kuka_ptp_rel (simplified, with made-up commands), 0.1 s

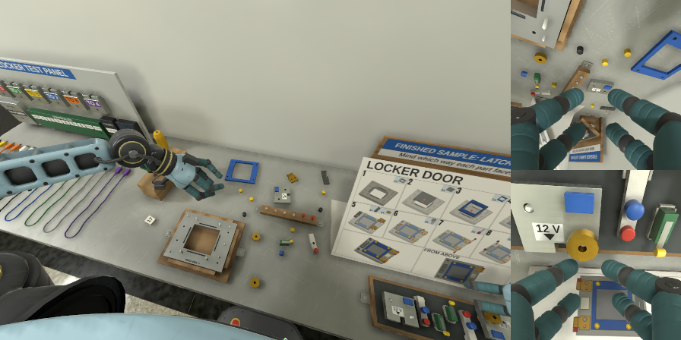R joints 43 112 -80 120 83 -35 -80, 325 -482 63, 29 2 -96, -6 100 0, 20, tips 19 -23 131, 19 13 128, -19 23 131, -19 -23 131. L joints 68 89 -83 129 -80 42 58, 410 208 160, 29 -57 -77, 89 46 0, 21, tips 19 18 131, 19 -19 131, -19 -18 131, -19 18 131. Torso joints 768. Base. Camera 128 17 613, 61 16 -77, 25 -97 0

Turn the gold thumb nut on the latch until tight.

R: PTP_REL {A1 -0.49, A2 2.41, A3 -1.39, A4 1.95, A5 -0.44, A6 1.87, A7 -0.22}
R: GRIP(28.9)
R: SET_index({index_x 0.0, index_y 2.2, index_z 0.2})
L: PTP_REL {A1 0.00, A2 0.14, A3 0.00, A4 0.16, A5 -0.02, A6 -0.04, A7 0.02}
L: GRIP(20.7)
SET_base({forward 0.0, left 0.0, turn_left 0.05})
